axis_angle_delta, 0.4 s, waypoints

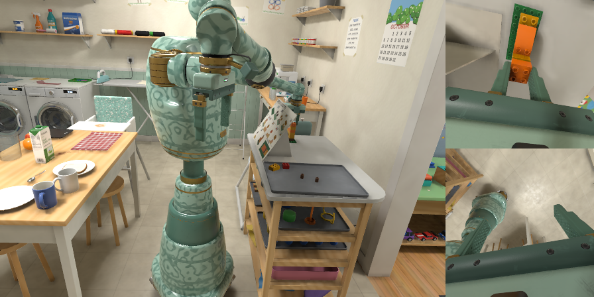R 335 -487 422, 0 0 -100, 0 -100 0, 110. L 310 714 124, 0 2 -100, 92 40 1, 30. Base. Camera 595 -1018 610, -38 85 -37, 91 42 5

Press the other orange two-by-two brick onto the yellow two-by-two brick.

right position: 0.1 0.2 0.1; rotation: -0.88 0.47 -0.02 0.1
left position: 0.0 0.0 -0.5; rotation: -0.98 -0.12 -0.16 0.4; gripper: 0.0
base: 0.0 0.0 0.0
